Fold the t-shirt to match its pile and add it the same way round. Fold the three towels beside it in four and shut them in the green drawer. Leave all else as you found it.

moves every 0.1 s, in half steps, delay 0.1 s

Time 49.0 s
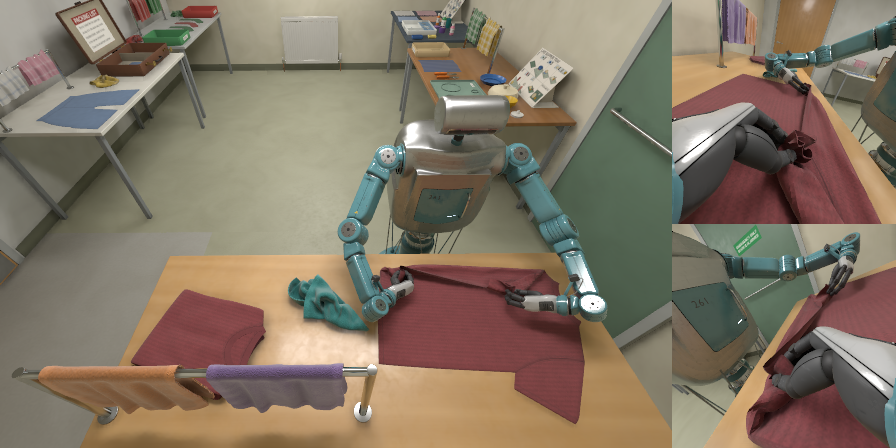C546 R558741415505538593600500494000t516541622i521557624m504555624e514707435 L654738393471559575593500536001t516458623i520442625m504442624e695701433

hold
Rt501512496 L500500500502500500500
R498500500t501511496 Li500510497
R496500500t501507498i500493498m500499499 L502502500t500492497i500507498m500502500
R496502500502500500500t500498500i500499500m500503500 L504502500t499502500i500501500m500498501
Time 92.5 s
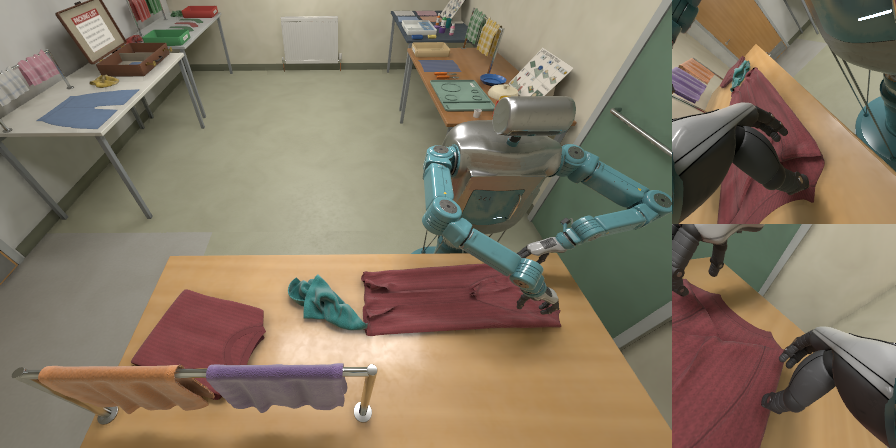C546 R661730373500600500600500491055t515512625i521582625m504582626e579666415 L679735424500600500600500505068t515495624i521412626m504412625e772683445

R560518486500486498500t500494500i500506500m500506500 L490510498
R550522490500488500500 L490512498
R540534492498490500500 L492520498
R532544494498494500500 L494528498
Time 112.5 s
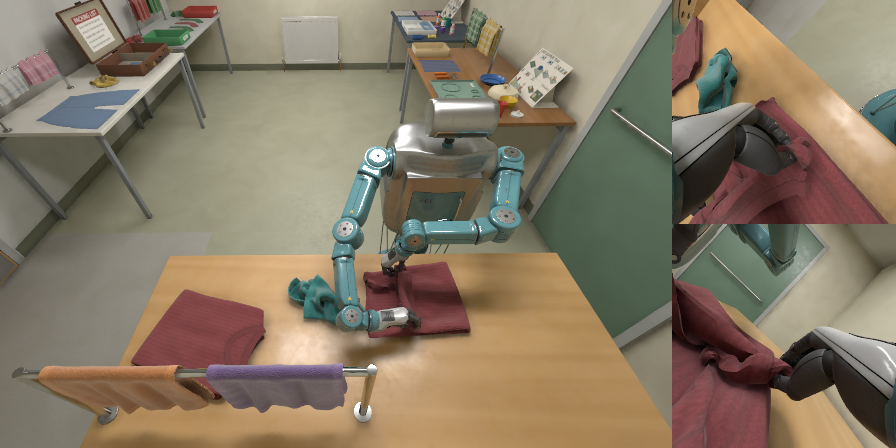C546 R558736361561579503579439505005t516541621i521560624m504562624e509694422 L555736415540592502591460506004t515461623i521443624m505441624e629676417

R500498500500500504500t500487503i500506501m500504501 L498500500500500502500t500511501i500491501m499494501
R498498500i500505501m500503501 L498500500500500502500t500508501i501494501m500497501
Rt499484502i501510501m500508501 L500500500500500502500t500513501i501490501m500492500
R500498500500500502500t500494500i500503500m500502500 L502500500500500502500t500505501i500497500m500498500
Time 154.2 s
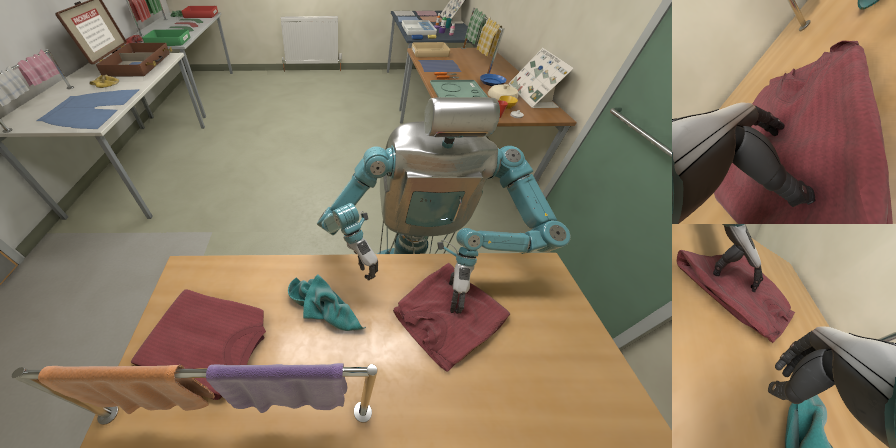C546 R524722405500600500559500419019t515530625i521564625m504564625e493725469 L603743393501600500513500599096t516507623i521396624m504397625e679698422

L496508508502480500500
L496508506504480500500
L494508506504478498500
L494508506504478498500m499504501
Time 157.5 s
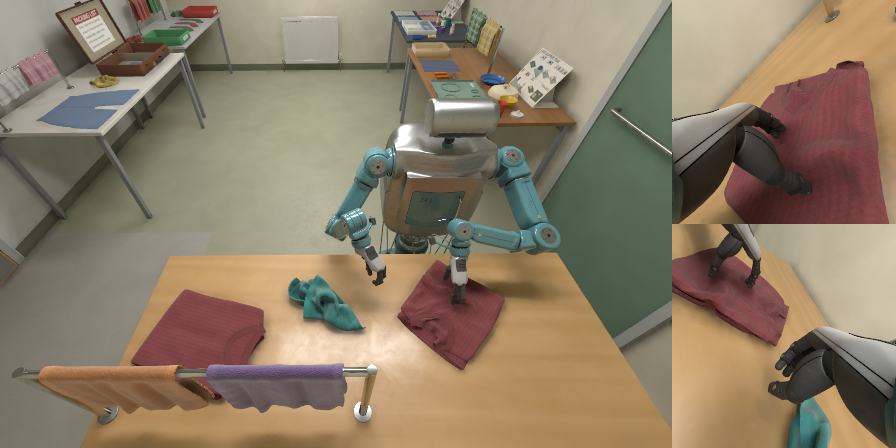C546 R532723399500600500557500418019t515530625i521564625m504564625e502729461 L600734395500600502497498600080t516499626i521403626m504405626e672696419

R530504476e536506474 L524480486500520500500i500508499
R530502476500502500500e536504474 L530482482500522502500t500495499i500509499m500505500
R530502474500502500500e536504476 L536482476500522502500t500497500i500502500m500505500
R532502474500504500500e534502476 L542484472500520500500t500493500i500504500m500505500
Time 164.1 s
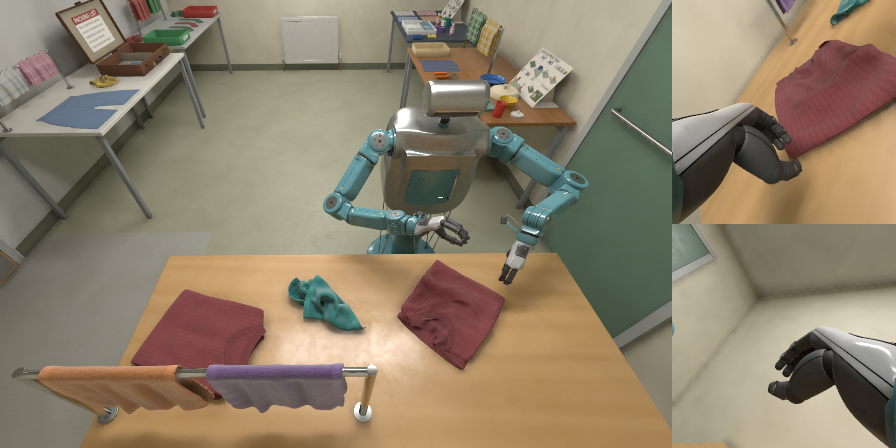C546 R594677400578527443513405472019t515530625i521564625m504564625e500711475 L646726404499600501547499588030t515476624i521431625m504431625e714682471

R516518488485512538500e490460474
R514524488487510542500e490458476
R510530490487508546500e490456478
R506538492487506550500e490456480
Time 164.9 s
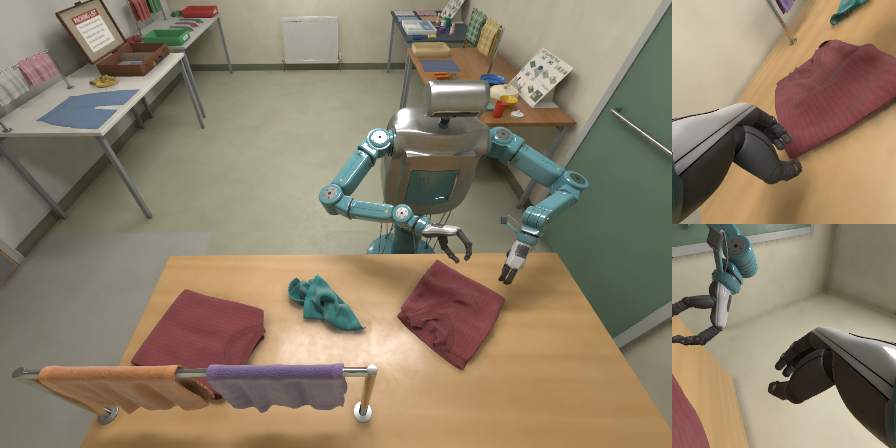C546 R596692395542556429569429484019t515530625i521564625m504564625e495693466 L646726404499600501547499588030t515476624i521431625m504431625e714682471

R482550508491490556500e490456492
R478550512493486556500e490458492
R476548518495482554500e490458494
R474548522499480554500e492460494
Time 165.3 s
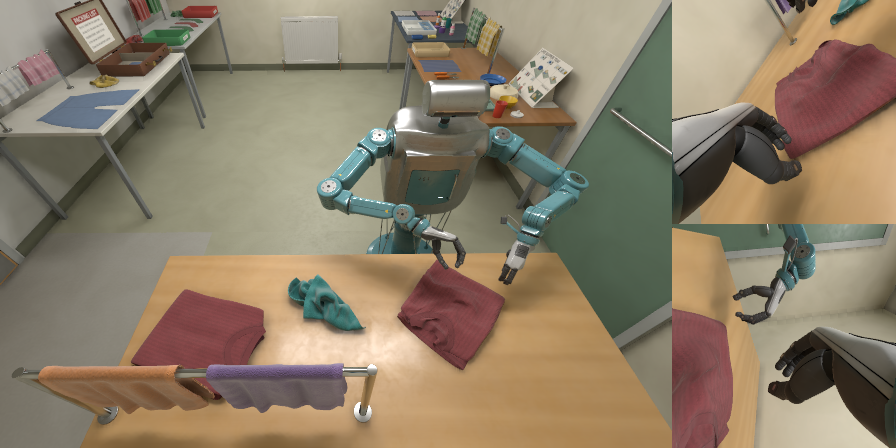C546 R590705398520566428594467496019t515530625i521564625m504564625e493682464 L646726404499600501547499588030t515476624i521431625m504431625e714682471

R472556528509482554500e502466490
R482560532525496544500e518488482
R500548526538520525500e536516476
R510532516538542505500e544534477
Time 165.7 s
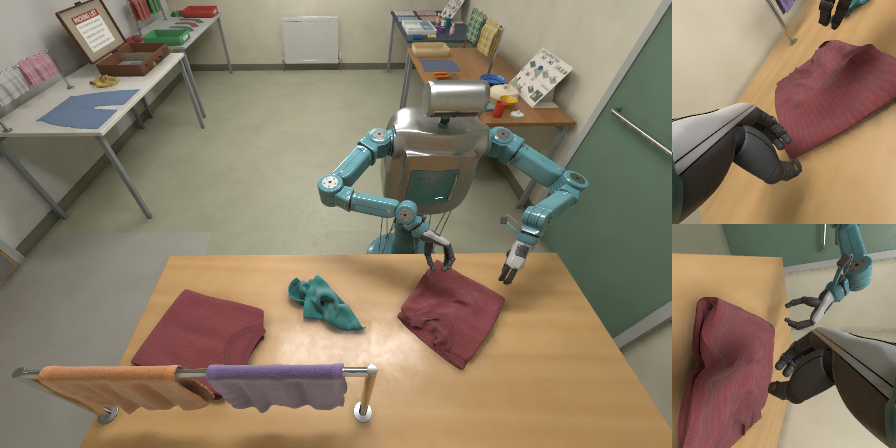C546 R585716404502578437600496499019t515530625i521564625m504564625e494679462 L646726404499600501547499588030t515476624i521431625m504431625e714682471

R512520508534552492500e542540483
R510512502528554488500e540542487
R508508500524554486500e540542491
R508506500520554484500e538540495
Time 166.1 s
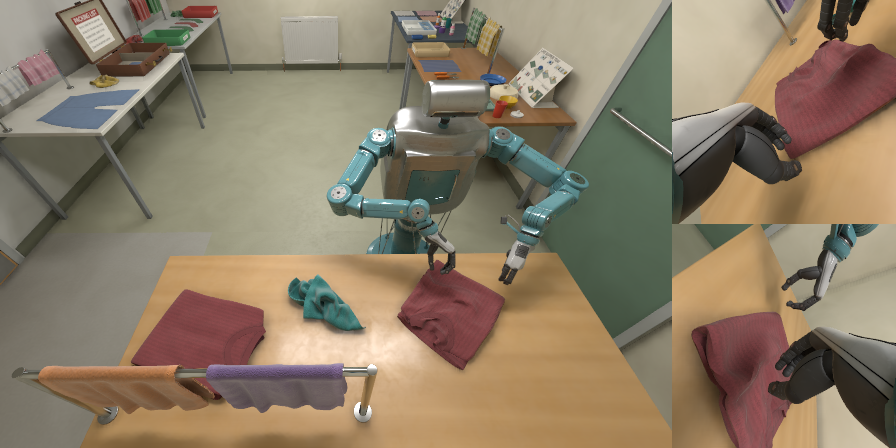C546 R587720406486592463590496456019t515530625i521564625m504564625e505689458 L646726404499600501547499588030t515476624i521431625m504431625e714682471

R506506502518552484500e536538496
R502504502518552484500
R500504502516550484500e532532500
R498504502514546484500
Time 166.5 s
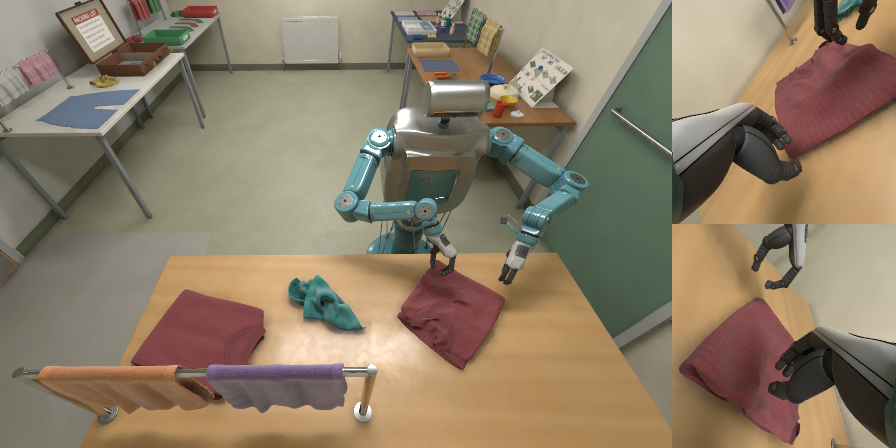C546 R588721407486597479569494428019t515530625i521564625m504564625e510694457 L646726404499600501547499588030t515476624i521431625m504431625e714682471

R498504502512544486500e528530504
R498504500512540488500
R496504502510536488500e522524504
R496502502508534488500
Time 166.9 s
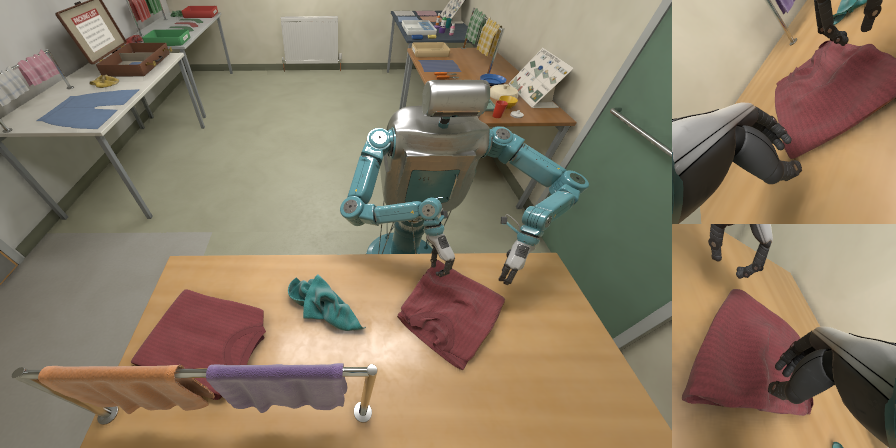C546 R588722408492599493543497410019t515530625i521564625m504564625e516701458 L646726404499600501547499588030t515476624i521431625m504431625e714682471

R496504504508528490500
R496502502506522494500
R498502502504518494500e514514504
R498502502502514496500
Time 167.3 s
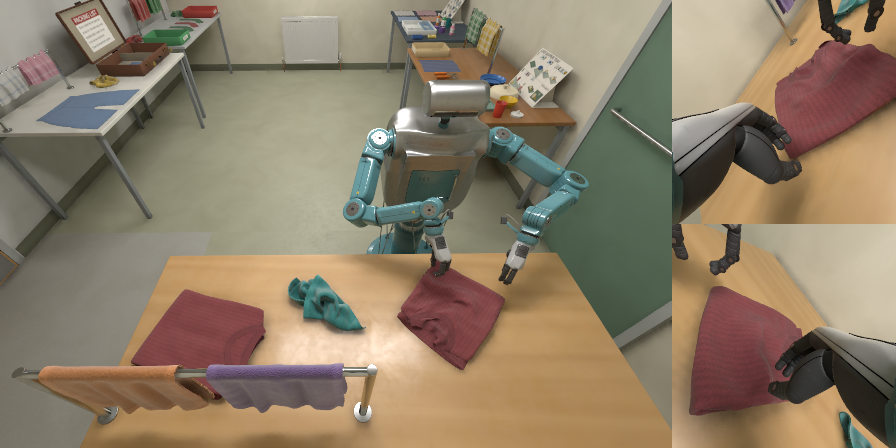C546 R587723409498600499524499403019t515530625i521564625m504564625e519704458 L646726404499600501547499588030t515476624i521431625m504431625e714682471

R498502502502508498500
hold
hold
R504500500500500500500i500499500 L494500486500504500500t500499500i500501500m500501500
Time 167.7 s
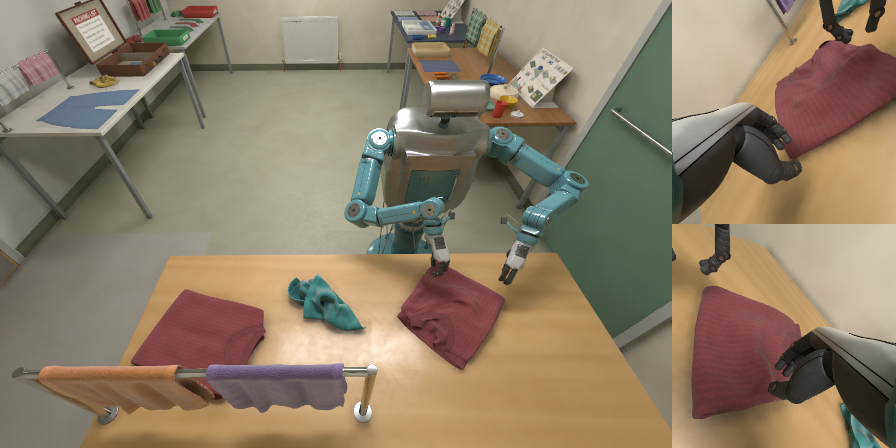C546 R587723409500600500518500402019t515530625i521564625m504564625e521706459 L646726404499600501547499588030t515476624i521431625m504431625e714682471

R506502500t500502500i500498500m500498500 L488500472500506500500t500497500
R510506498t501505499 L481502458500510500500t500499500m500502500
R512510500t500503500m500498500 L477506450498514500500t500496500i500504500m500504500
R514516500t500503500i500499500 L475508446498516500500m500504500
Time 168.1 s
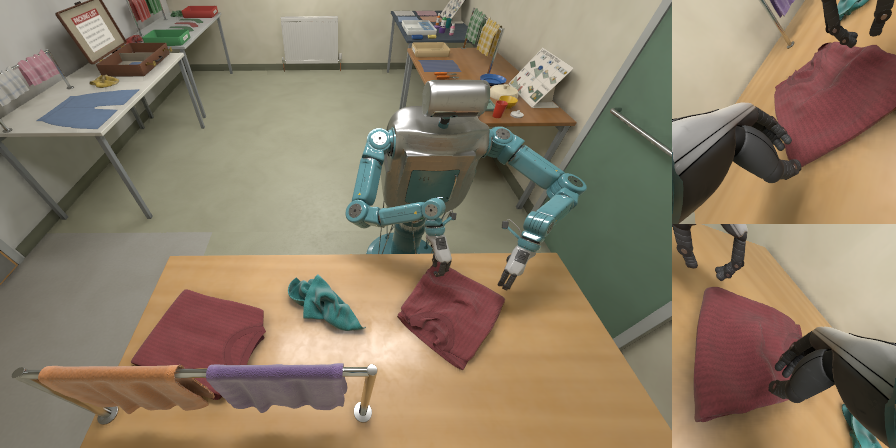C546 R589724409500600500518500402014t515533624i521562625m504562625e522706459 L642726395499600501554500584026t515474624i521432625m504433625e708683465

R514522500t501506498i500496499m500498499 L475512448498516500500i500504500m500504500
R512524500500502500500t501500500i500499500m500499500 L475514454498516500500t500497500i500504500m500504500
R512528500t500504498i500498499m500498499 L475520462498516498500t500497500i500504500m500504500
R512534498t499498501i500500501m500499500 L476528470498516498500i500504500m500504500
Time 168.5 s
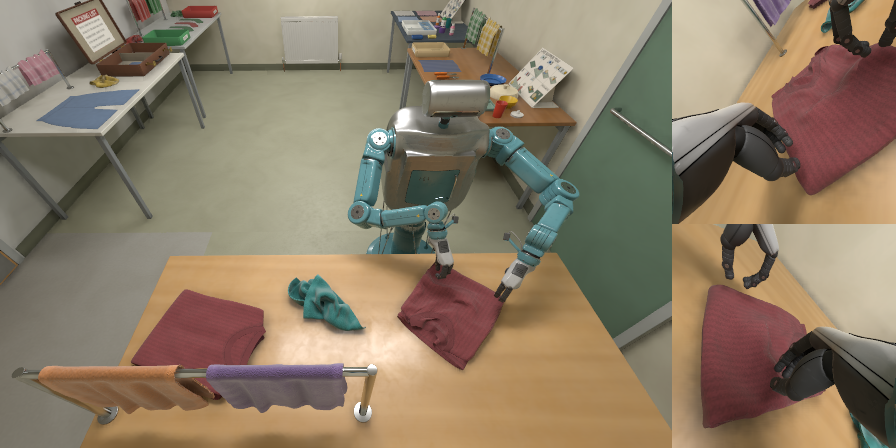C546 R591729409500600500518500402010t516536624i521560625m504561625e524708459 L638729386500600500562500578018t516470624i521437625m504438625e700684460

R510540498t500499500 L480538476500514500500t500497500i500504500m500504500
R506536500t500504499i500497499m500499499 L486538482500510500500t499497500i500504500
R504528500t500501501i500497500m500497501 L488530488498508500500t499497500
R502516500t500504499i500496499m500499500 L494516496t500497500
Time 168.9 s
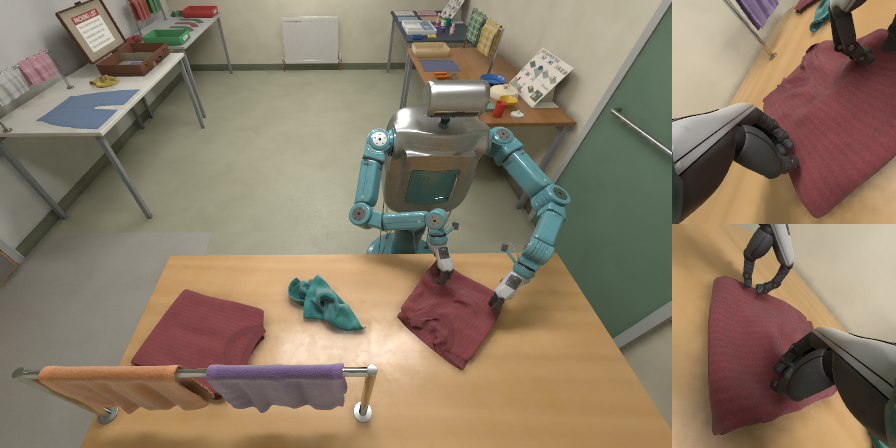C546 R593737409500600500518500402006t515538623i521558625m504559625e525711462 L633737381500600500570500571010t515466624i521442625m505442625e691687456

Rt500498501i500501501m500500501 L498506500i500502499m500501499
Rt500502500i500499500m500499500 Lt501492498i500505498m500503499
R500500500t501506498i500496499m500497499 Lt500501500i500499500m499500500
Rt500501500i500499500m500499500 Lt500496499i500501500m500501500
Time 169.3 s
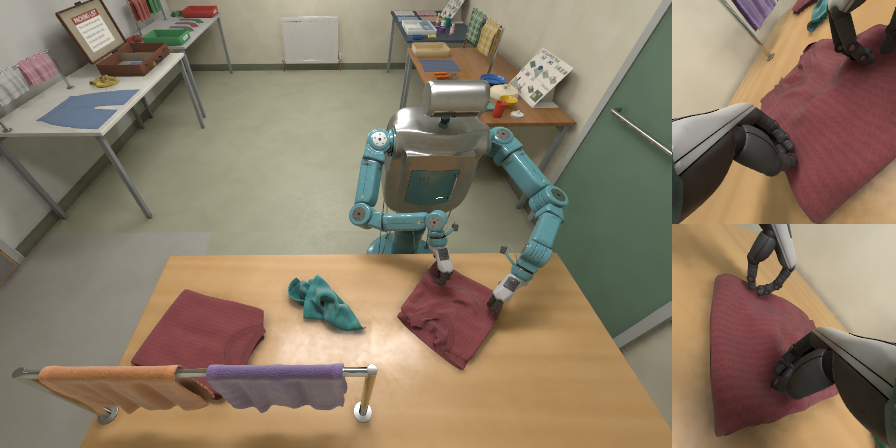C546 R593738409500600500518500402005t515538624i521557625m504558625e525712462 L633738381500600500570500571003t516462623i521445624m504444624e691688456

Rt500497501i500501500 Lt500493498i500504499m500502499
Lt501490497i500507498m500503499
Lt500503501i500497501m500499501
hold
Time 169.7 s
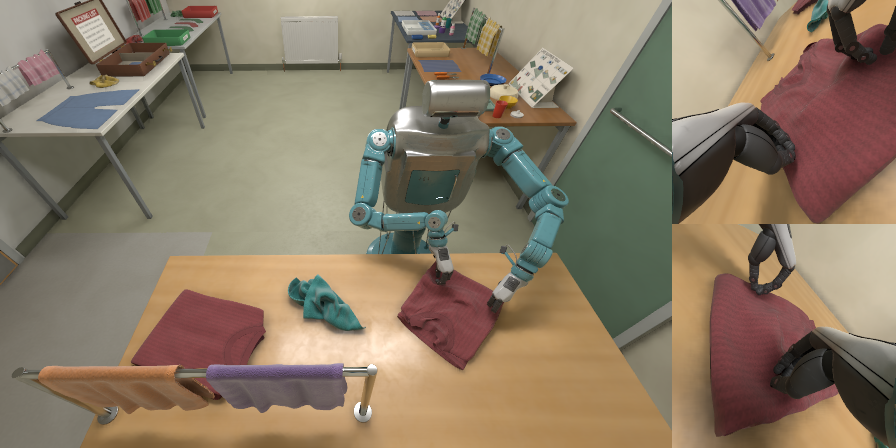C546 R593738409500600500518500402005t515537624i521557625m504557625e525712462 L633738381500600500570500571000t516457622i521447624m504445624e691688456

hold
R498500498
hold
R500502500 L500502500t500501501
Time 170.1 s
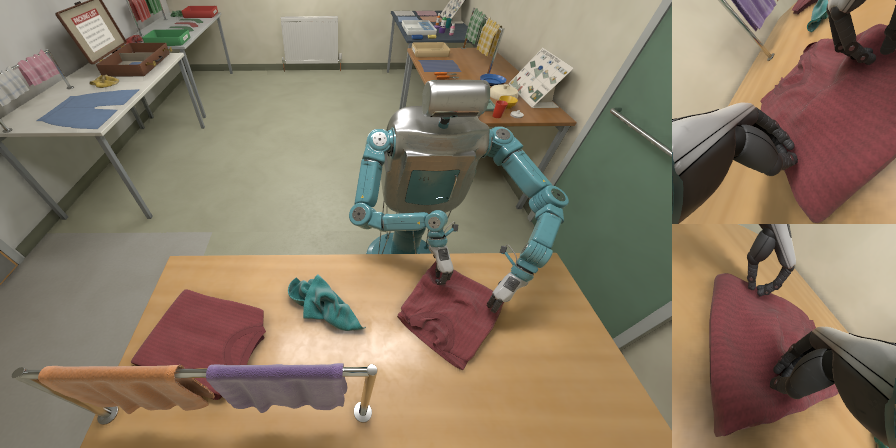C546 R593738408500600500518500402006t515537624i521557625m504557625e525712462 L633738381500600500570500571005t515463624i521443625m504443625e691688456

R500504500 L500504500
R500504500 L500506500
R500504500
R500504500 L500504500
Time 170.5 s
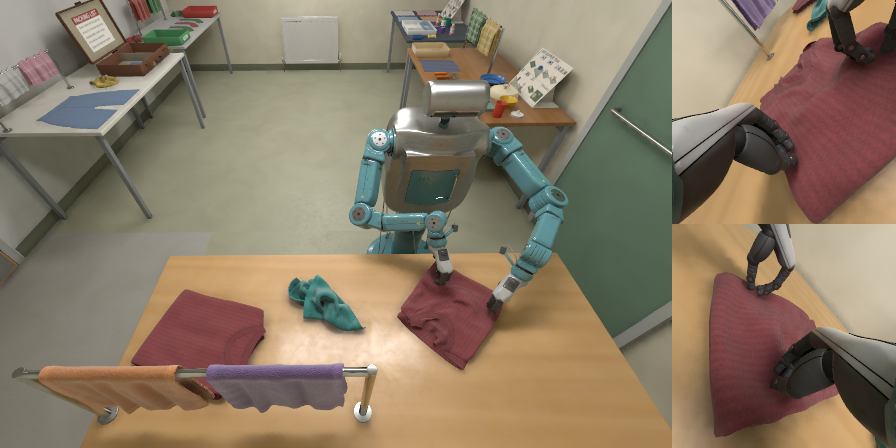C546 R593739408500600500518500402006t515537624i521557625m504557625e525712462 L633739381500600500570500571006t515464625i521443625m504443625e691688456

R500504500
R500504500 L500504500
R500504500 L500504500
R500504500 L500504500
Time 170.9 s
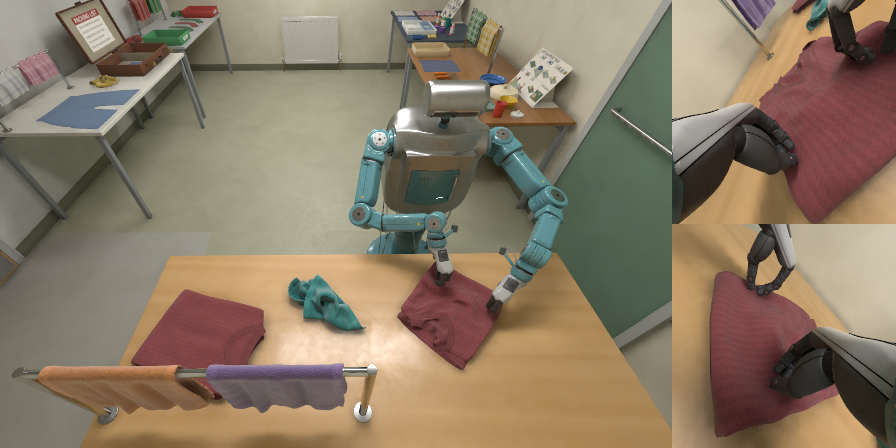C546 R593739408500600500518500402006t515537624i521557625m504557625e525712462 L633739381500600500570500571006t515464625i521443625m504443625e691689456

R500504500 L500504500
R500504500
R500504500 L500504500
R500504500 L500504500
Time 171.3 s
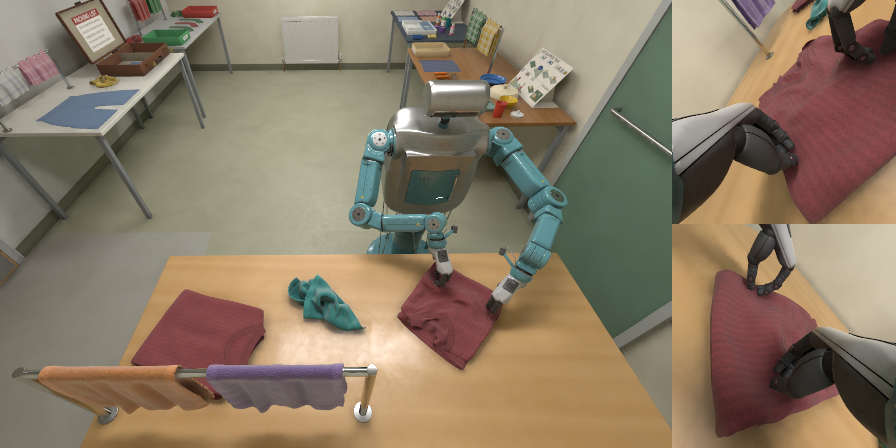C546 R593740408500600500518500402006t515537624i521557625m504557625e525712463 L633740381500600500570500571006t515464625i521443625m504443625e691689456

L500504500
R500502500 L500504500
R500504502500498500500 L502504504500498500500
R500504506500496500500 L504504510500496500500
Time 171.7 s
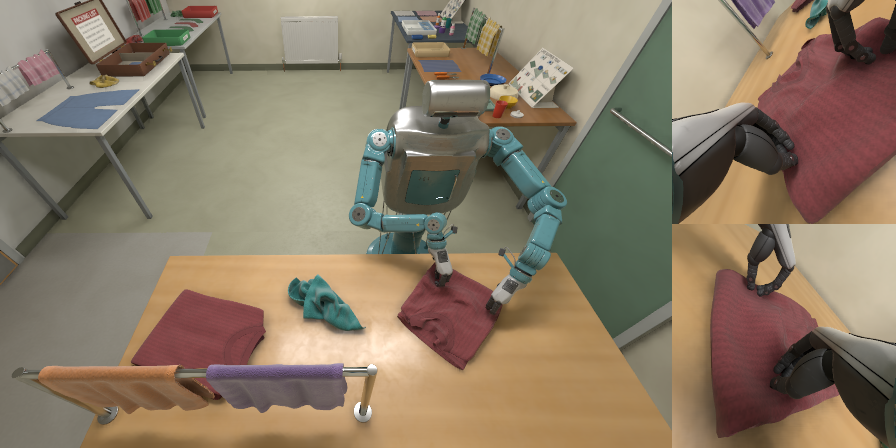C546 R593741409500600500518500402006t515537624i521557625m504557625e525713463 L633741381500600500570500572006t515464625i521443625m504443625e691689457

R500502508500494500500 L506504516500494500500
R502502510500492500500 L508502520502494500500
R502504512500492500500 L510502522502492500500
R502504514500490500500 L510502526500490502500
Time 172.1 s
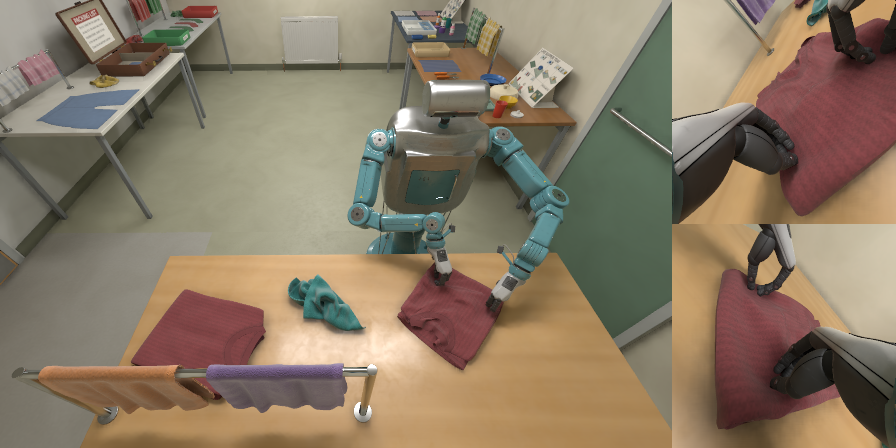C546 R593741410500600500523500403006t515537624i521557625m504558625e524713464 L635741385500600500567500574006t515464625i521443625m504443625e694690458

R502504514500490500500 L510504528500490500500
R500504514500490500500 L510504528500490500500
R500504512502490500500 L508504526500490500500
R500504512502490500500 L508504526500490500500
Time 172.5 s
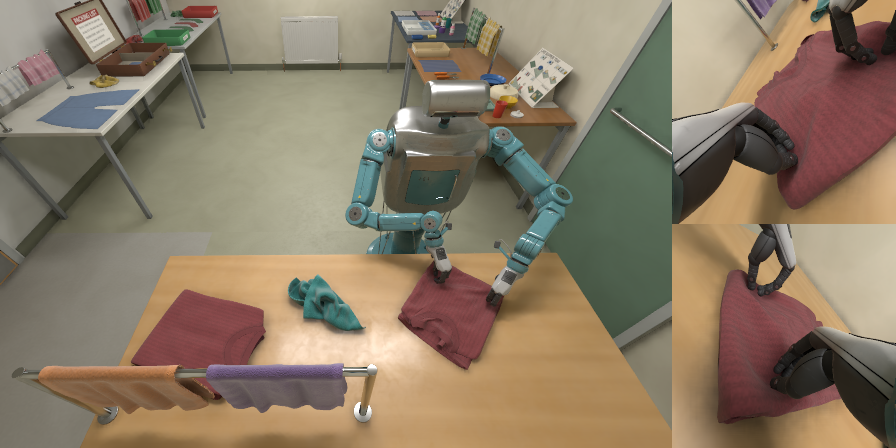C546 R593742413500600500530500405006t516537624i521557625m504558625e521714465 L637742390500600500561500579006t515464625i521442625m504443625e700691462

R500502512500490500500 L508504528502490500500
R500502512500490500500 L508504528502490500500
R498504510500490500500t499499500 L506504528500490500500
R498504510500488500500 L506504528500490500500
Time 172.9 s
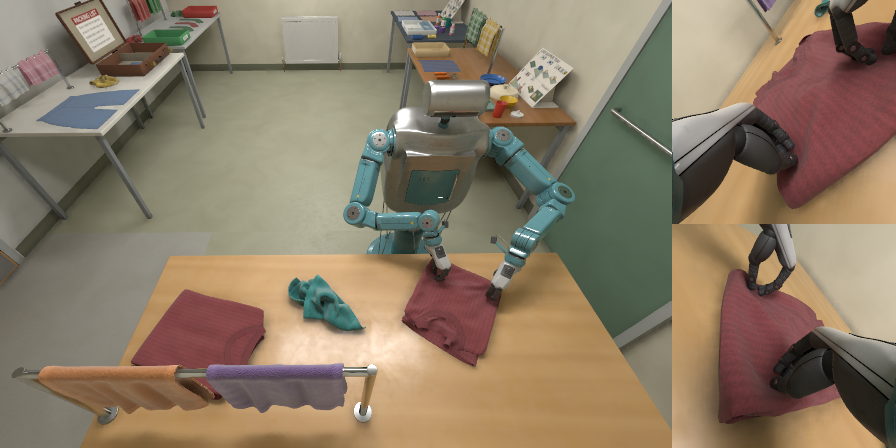C546 R593743416500600500538500407006t515537624i521557625m504558625e519714466 L638743397500600500554500584006t515463625i521442625m504443625e705692466

R498502510500488500500 L506502528502490500500
R498502510500488500500 L506502528502488500500t499501500
R498504508500488500500 L506504530500488500500
R498504508500488500500 L506504530500488500500
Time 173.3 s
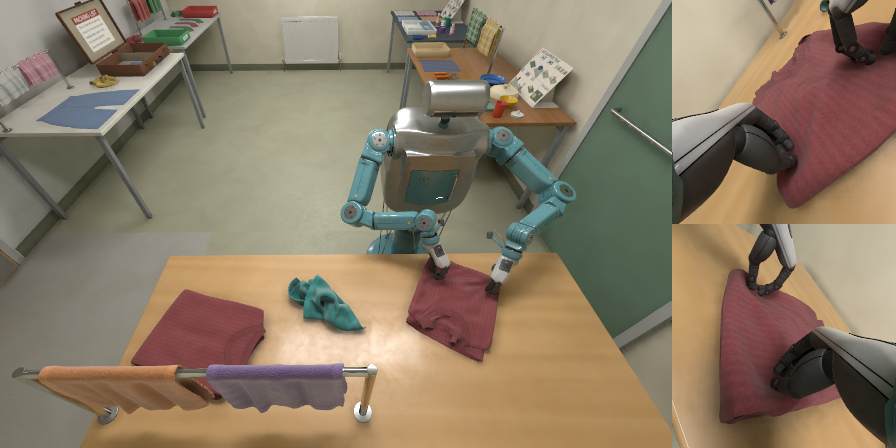C546 R593743418500600500545500411006t515537624i521557625m504558625e517714467 L639743402500600500547500588006t515463624i521442625m504443625e707693469

R500502510502488500500i500500501 L504502528502488500500i500501501
R498502510502488500500m500499500 L504504528502488500500m499499500
R498504508500488500500 L504504530500488500500t500502500i500501500
R498504510500488500500 L504504530500490500500
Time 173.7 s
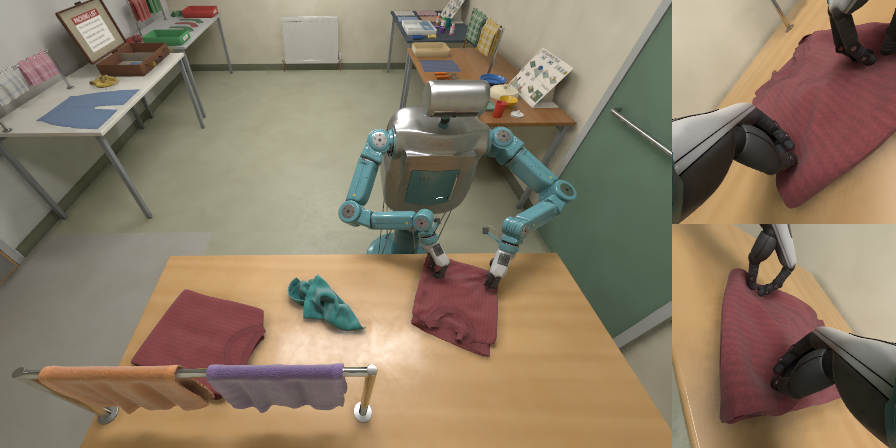C546 R593743420500600500553500415005t515537624i521557626m504557625e515713467 L640743409499600500539500592006t515463624i521443626m504442625e710694472

R498504512500490500500t500498501 L502504530502490500500
R498504510500490500500 L502504528502490500500
R498504510500490500500 L502504528500490498500m501500500
R498504512502490500500 L502504530500490498500t501502500
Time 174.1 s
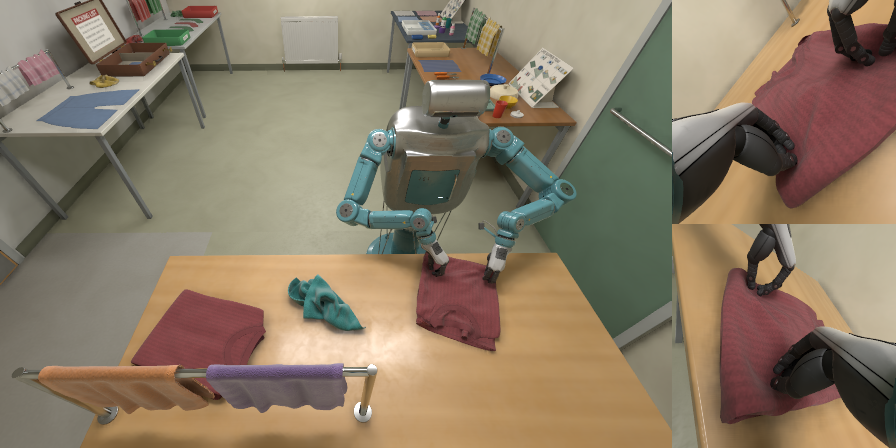C546 R592743422500600500560500420005t515537624i521557626m504557625e512713468 L640743415499600500532500595006t515463624i521443626m503442625e712695475

R500504514502490500500i500500499m501500500 L502504530502490500500
R500502514500490500500 L502504530502490500500
R498504514500492500500t500498500 L500504530502492500500t500503500i500501499
R498504514502492500500 L500504530500492500500t500498500i500504499m500501500
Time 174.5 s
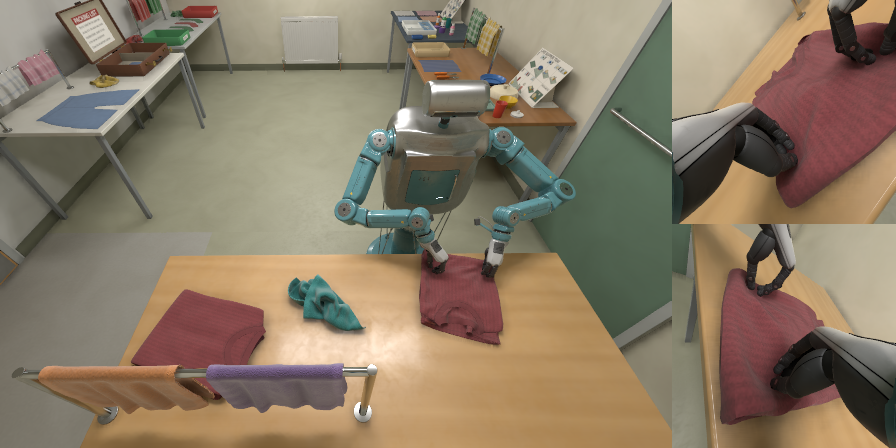C546 R592743424500600500566500424005t515537625i521557625m505557625e510713469 L641743421499600500524500597007t515464624i521443626m504442625e713696477

R500504516502490500500 L500504530500492500500t501494498i500506498m500502499
R500504516500490500500m499500500 L500504530502492498500t501490497i499508497m500503498
R498504518 L500504530502494498500i499505498m500503499
R498502522t500498501i500500501m499501500 L500502528t500496499
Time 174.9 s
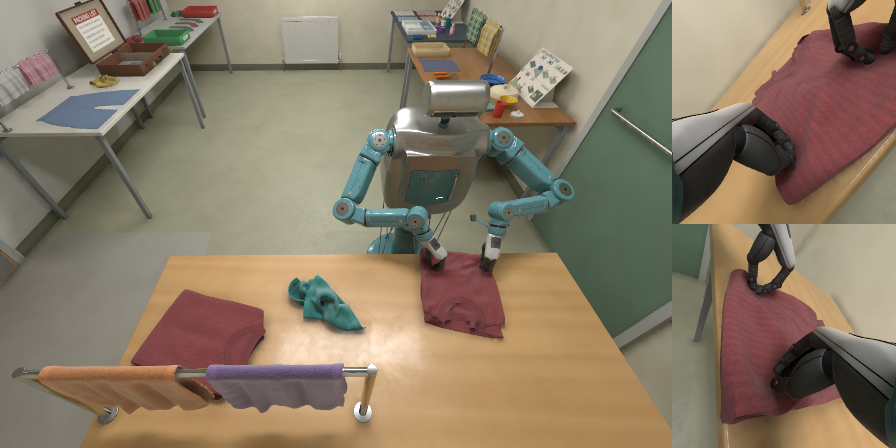C546 R592743428500600500570500429005t515537624i521557625m504557625e508712470 L641744428500600500518500598000t516458622i520448623m504444624e714698479

R500504524502498500500 L500502528500498500500m500501500
R500504526 L500504530t501498500
R500504528i500501500 L500504528t501499500i500502500
R500504526500500502500 L500502524502500500500t501500500i500501500
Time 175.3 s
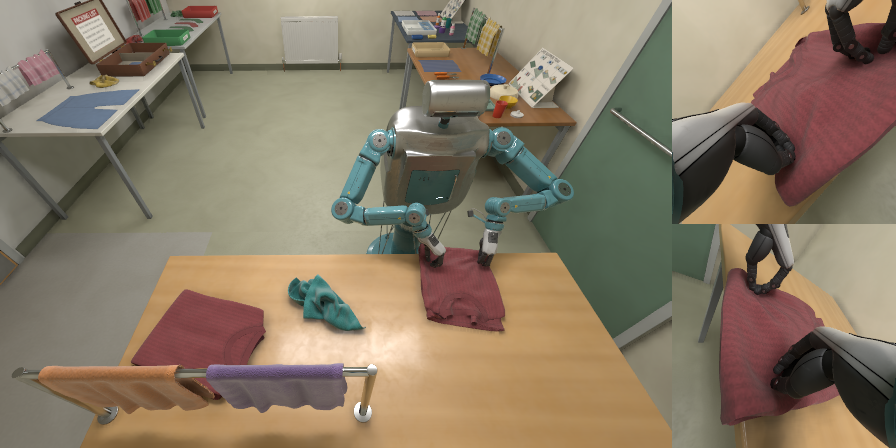C546 R592743433500600500571500430006t515537625i521557626m504558625e507713471 L641744433500600500517500599000t515458622i520448624m504445624e715699481

R500504522t501497501 L500504520502498500500t500501500
R500504518t501497500 L500504516t500502501i501500500m500499501
Lt500502501
R500504504 Lt500502501i500499501
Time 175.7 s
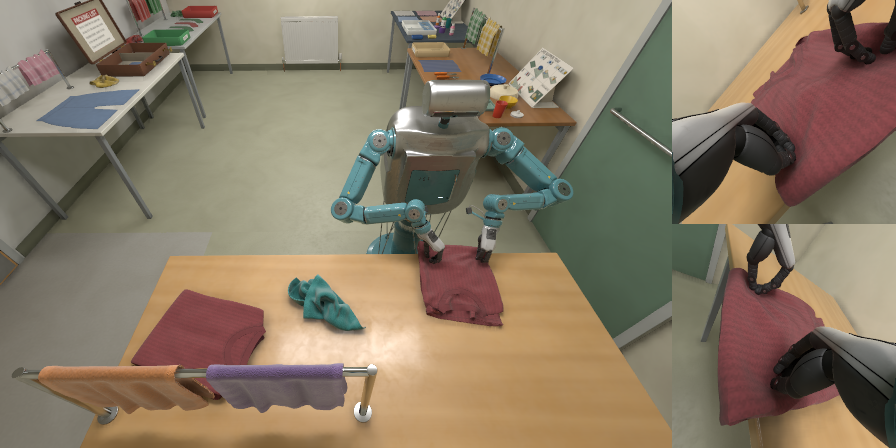C546 R592743437500600500571500430006t515537624i521557625m504558625e507714473 L640744437500600500516500599000t515460623i521448624m504444624e716700482

Rm501499501 Lt500502501
Rt501497501 Lt500503501
hold
L500504500
hold
Rt501498501 Li501498501
Rm500501499
hold
Rm499501499
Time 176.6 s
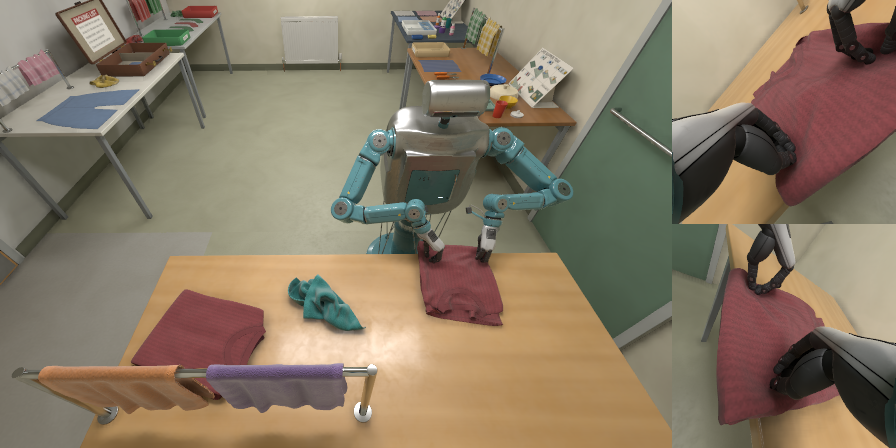C546 R592743437500600500571500430006t515536625i521557625m505557625e507714473 L640744438500600500516500599000t515461623i521448625m504444625e716700482

hold
hold
Rt500498501m500500501
hold
hold
Rt500498500 Li500498500
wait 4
L500502502504500500500
L500502506506500498500
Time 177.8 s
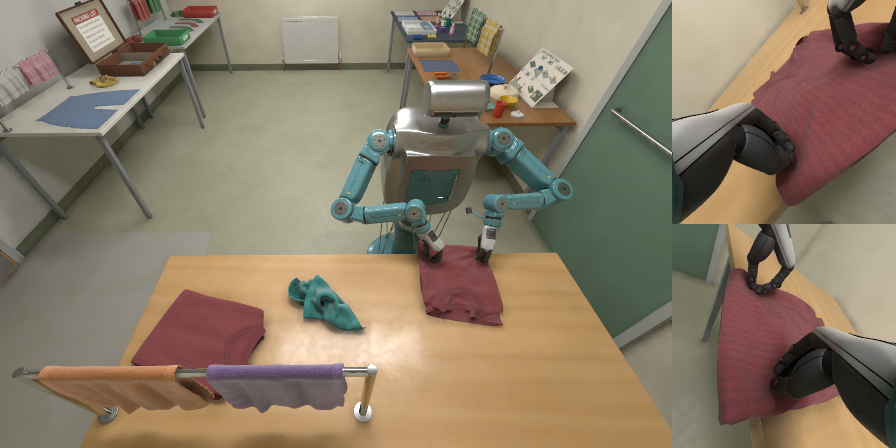C546 R592743437500600500571500430006t515536624i521557625m504557625e507714473 L640744438500600500516500599000t515461623i521447625m504444625e716699482

R500504502i501501500 L500504506508502498500
L500504508510502498500
L500502508510500498500
R498504502500500498500 L500502510510500498500t500502501
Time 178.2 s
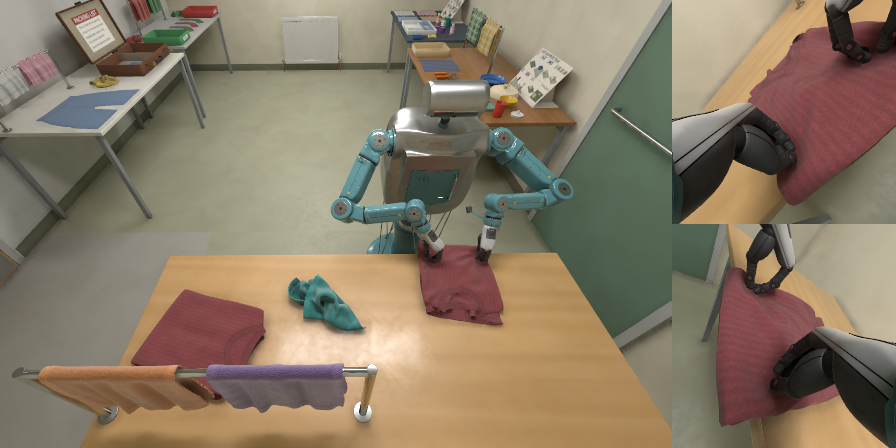C546 R592743437500600500571500430006t515536624i522557625m504557625e507714473 L641743439501600506517494598001t515461623i521446625m504444625e715699481

L500502510510500498500
L500502508510500498500
Ri499500501 L500502508510500498500
L500502506510502498500
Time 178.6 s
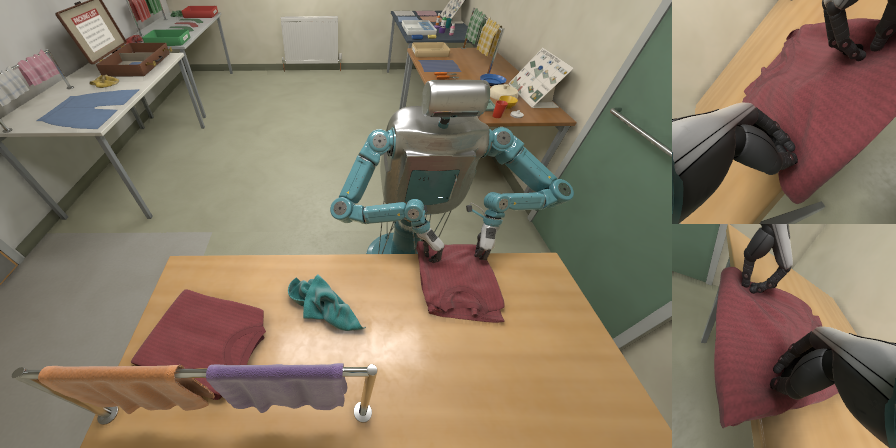C546 R592743437501600500571499430006t515536624i522557625m504558625e506714473 L641743441502599513516487598003t515463624i521446625m504444625e714699480

L500502506508502498500
hold
Ri500501500m501500500 L500502502502500500500
hold
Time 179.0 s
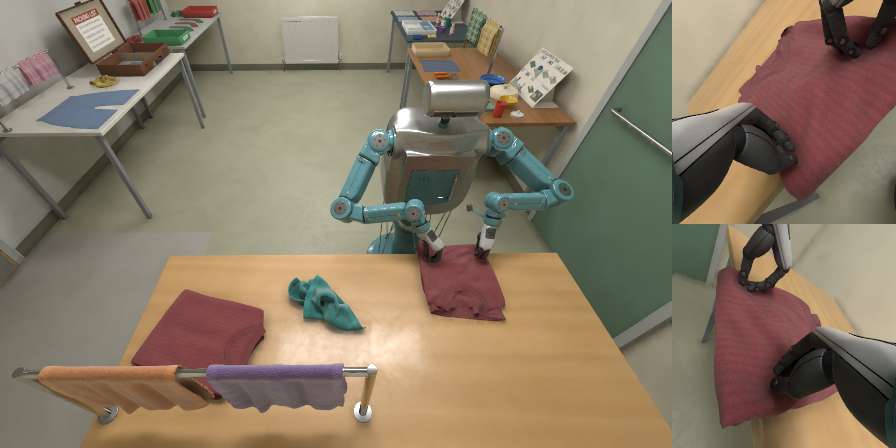C546 R592743437501600500571499430006t515536624i521557626m504558625e506714473 L641743443503599517517483597003t515463624i521446625m504444625e714698479

R500504500
Ri500501500
hold
R500498500m499500500 L500498500500500500500
R500488500502502500500i500501500 L500488498496500500500
R502478498502506502500t501497501 L500478496492500502500
R502470496500510502500 L502470492488500502500i500499500
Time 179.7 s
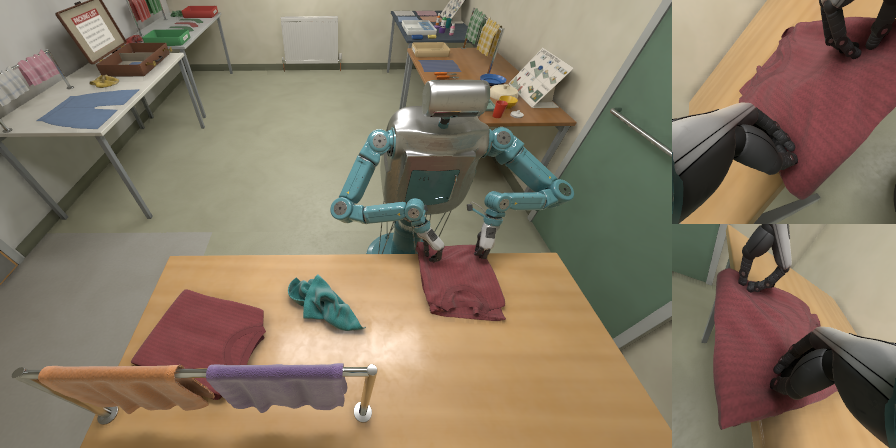C546 R592742437500600501571500429007t515535625i521558626m504557625e507714472 L641741443503599515517485597003t515463624i521446625m504444625e714698479

R500468494496512498500t500497500i500503500m500504500 L502470490484500504500t500504500i500494500m500496500
R494474492492514494500 L500474488482502504500t500505500i500493500m500495500
R486480488490516494500i500504500m500504500 L500478484480502504500
R476482486490516494500t500496500i500505500m500505500 L502482480480502504500t500506500i500494500m500494500
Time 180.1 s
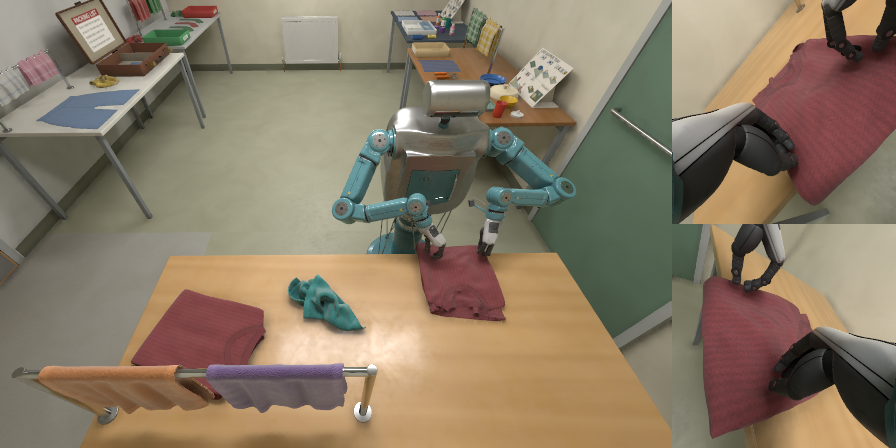C546 R592736436502600498565497424012t516533625i521560626m504560625e508713471 L641736440501600505517495598010t515466624i521441625m504441625e716697480

R470486484490516492500 L502488480480504504500t500504500
R466490482490514492500t500494500i500505500m500506500 L502492480480504504500t500506500i500494500m500494500
R466494482490512494500t500497500i500502500m500502500 L502494482484502502500
R470496484492510496500t500496500i500504500m500504500 L502496484488502502500t500505500i500496500m500496500
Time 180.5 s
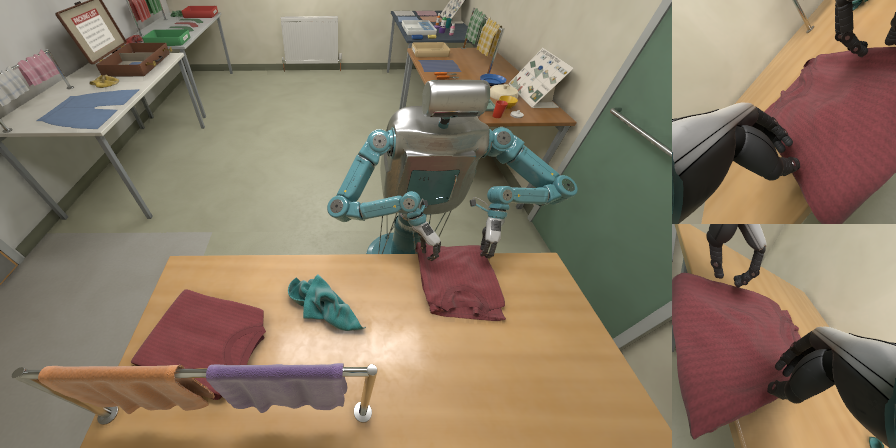C546 R586733432507599490555488417021t515529625i521565626m504565625e502713475 L641733435498599490519510598021t515471624i521435625m504435625e718696483

R480500490496508498500 L500500488492500502500t500503500
R490500494498504498500
hold
hold
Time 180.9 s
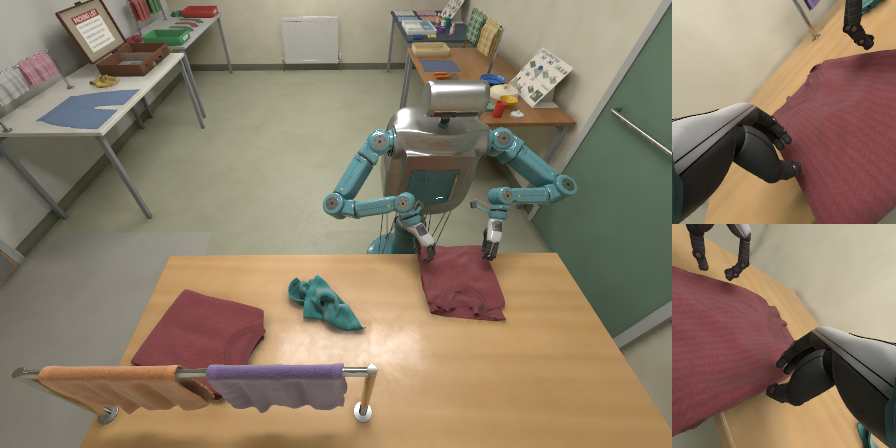C546 R581732430508599486550483415029t515525625i521569626m504569625e499713478 L641732433497599484520517597029t515475624i521431625m504431625e719696484

hold
B498501500
B489506500
R502500502 B475513500
L504498504 B462519499
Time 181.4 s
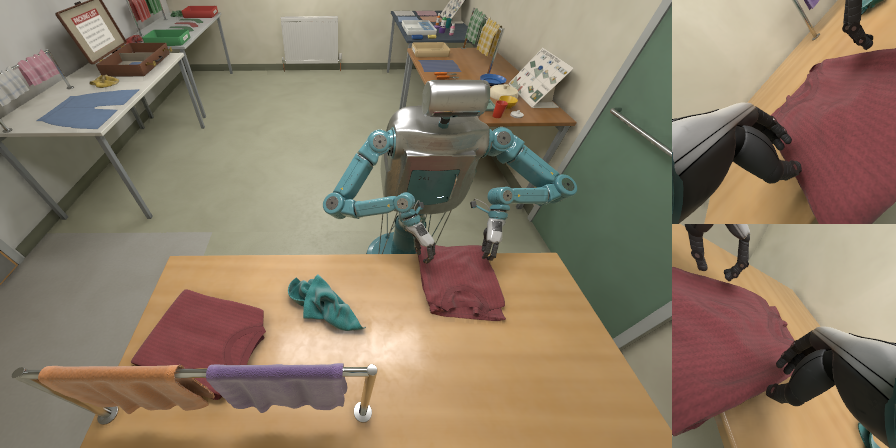C546 R582733431509599486550483415029t515525625i521569626m504569625e499713480 L642733434497599484520516597030t515476624i521431625m504431625e720697486

B454523499
B451525499
B453524499
R500500500 B460521499
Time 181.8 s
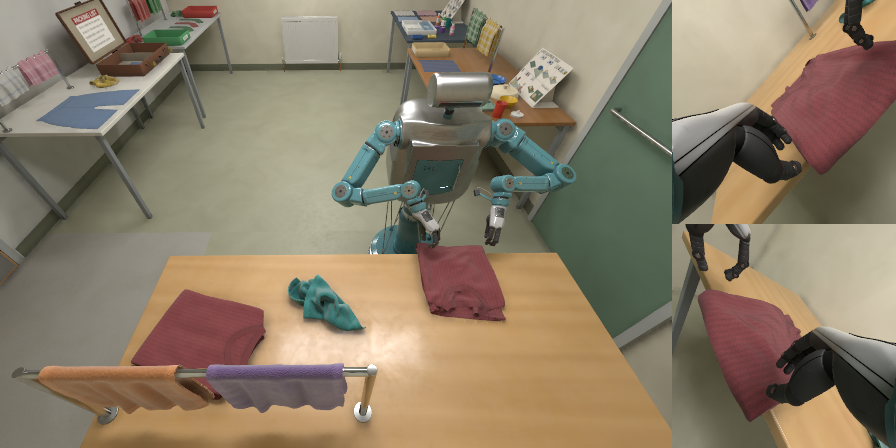C546 R593732454509599486550483415029t515525625i521569626m504569625e511713505 L653732456497599484520517597030t515476624i521431625m504431625e732696510

B470516500
B482509500
hold
hold
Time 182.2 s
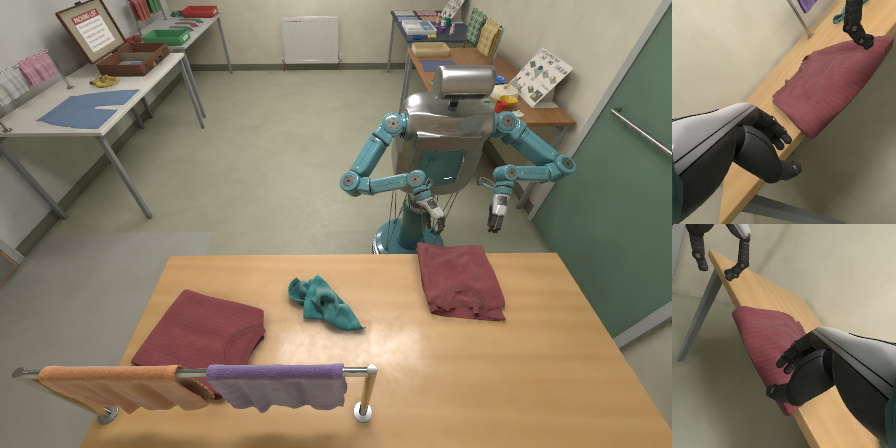C546 R599732466508599485550483415029t515525625i521569626m504569625e516713514 L659732468496599483520517597030t515476624i521431625m504431625e736696519

hold
hold
hold
hold
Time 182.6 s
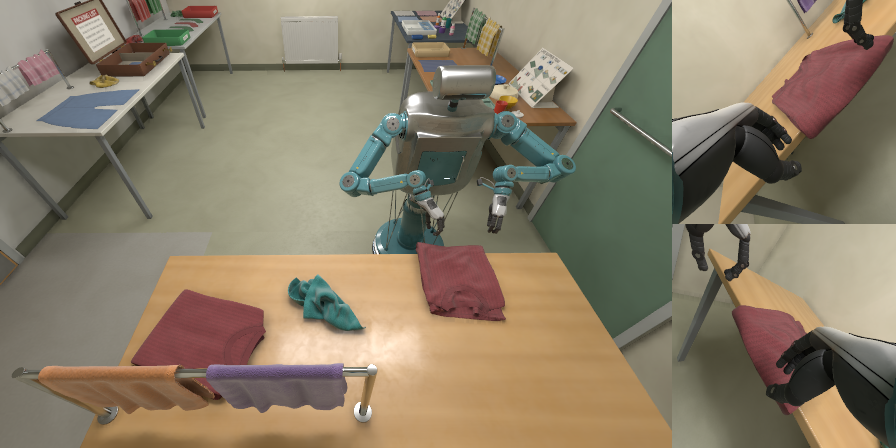C546 R598732465509599486550483415029t515525625i521569626m504569625e516713513 L658732468497599484520517597030t515476624i521431625m504431625e736696519

R498502502496502498500 L498502500496500502500t500501500i500499500m500499500
R496504506490502496500t500499500i500501500m500501500 L498504502490500502500t500502500i500497500m500498500
R494506510486504494500t500497500i500502500m500502500 L496508504484502504500
R492508510482506492500t500499500i500501500m500501500 L492510504480502504500t500503500i500497500m500497500
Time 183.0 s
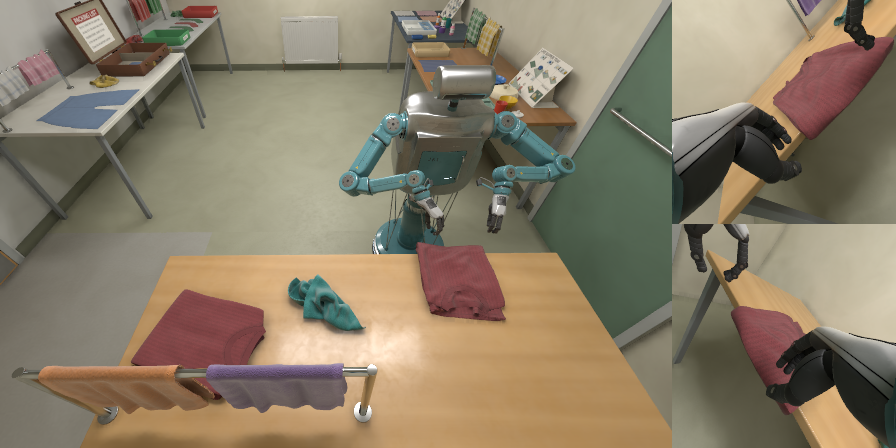C546 R598733465510598482549480415029t515525625i521569626m504569625e515714515 L658733468496598480520520596031t515476624i521430625m504430625e736697520

R490510510478506490500t500496500i500503500m500503500 L492512504476502506500
R490512510476506488500t500499500i500501500m500501500 L488512504474502506500t500503500i500498500m500497500
R490514508476508488500t500496500i500504500m500504500 L488512504474502506500t501503500i500498500
R490514506476508488500t500499500i500501500m500501500 L488514502474502506500i500497500m500497500
